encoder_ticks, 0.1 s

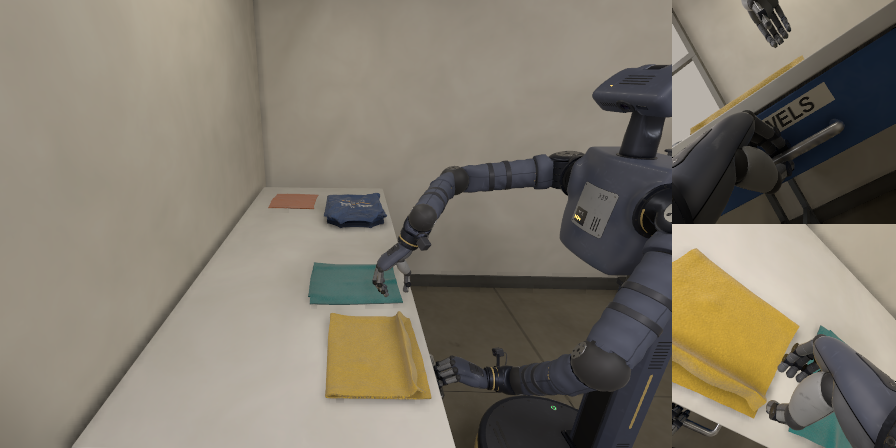R joints 81 14 -90 77 59 -76 69, 611 -5 920, -21 1 -98, 98 -3 -21, 40, tips 15 19 124, 21 74 125, 4 74 125, -12 74 122, -27 77 109. L joints 40 22 -118 73 -57 -82 142, 499 83 685, 77 -16 -62, -62 2 -78, 0, tips 15 -42 122, 22 -54 124, 5 -49 123, -12 -51 121, -28 -59 110. Torso joints 709. Base. Camera 777 900 1487, 0 -93 -38, -100 0 0
2972,2208,1022,2926,2719,1183,2833,40,15,19,124,21,74,125,4,74,125,-12,74,122,-27,77,109,2502,2293,705,2878,1396,1116,3667,0,15,-42,122,22,-54,124,5,-49,123,-12,-51,121,-28,-59,110,709,0,0,2048

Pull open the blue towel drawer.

2972,2210,1021,2933,2717,1182,2837,40,15,19,124,21,74,125,4,74,125,-12,74,122,-27,77,109,2502,2298,706,2892,1393,1106,3663,0,21,-76,102,19,-34,114,4,-45,121,-12,-48,120,-26,-52,108,709,0,0,2048
